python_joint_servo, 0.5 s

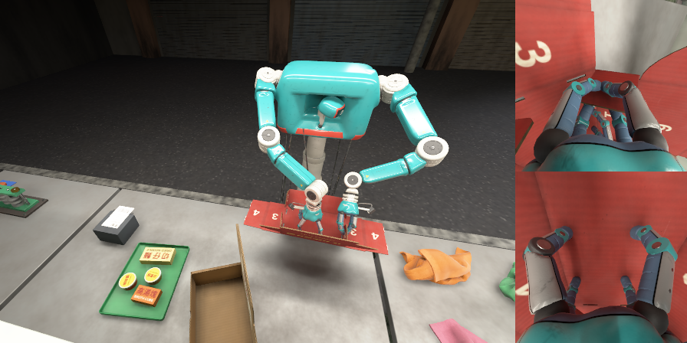R joints 61 1 -78 48 65 -70 -75, 451 7 794, 0 0 -100, -71 71 0, 100, tips 0 -57 123, 58 0 123, 0 57 123, -59 0 123. L joints 56 36 -94 99 11 -65 -33, 485 146 837, 66 -3 -75, 55 69 46, 1, tips 0 7 122, 7 0 123, 0 -8 123, -7 0 124. Torso joints 552. Base. Camera 1132 -62 1619, -76 -18 -62, -23 97 -1
right.servo_j([1.068, 0.022, -1.353, 0.830, 1.130, -1.229, -1.311])
right.gripper.move(0.100)
right.move_thumb(0.000, -0.057, 0.123)
right.move_index(0.058, 0.000, 0.123)
right.move_middle(0.000, 0.057, 0.123)
right.move_ring(-0.059, 0.000, 0.123)
left.servo_j([0.983, 0.629, -1.637, 1.720, 0.200, -1.129, -0.576])
left.gripper.move(0.001)
left.move_thumb(0.000, 0.007, 0.122)
left.move_index(0.007, 0.000, 0.123)
left.move_middle(0.000, -0.008, 0.123)
left.move_ring(-0.007, 0.000, 0.124)
torso.move(0.552)
base.move(0.000, 0.000, 0.000)

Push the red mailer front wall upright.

right.servo_j([1.046, 0.016, -1.366, 0.813, 1.111, -1.188, -1.310])
right.gripper.move(0.098)
right.move_index(0.046, 0.000, 0.126)
right.move_middle(0.000, 0.056, 0.123)
right.move_ring(-0.055, 0.000, 0.124)
left.servo_j([0.988, 0.622, -1.644, 1.691, 0.325, -1.086, -0.630])
left.gripper.move(0.000)
left.move_thumb(0.000, -0.009, 0.112)
left.move_index(-0.015, 0.001, 0.106)
left.move_middle(0.000, 0.012, 0.109)
left.move_ring(0.019, 0.001, 0.104)
torso.move(0.551)
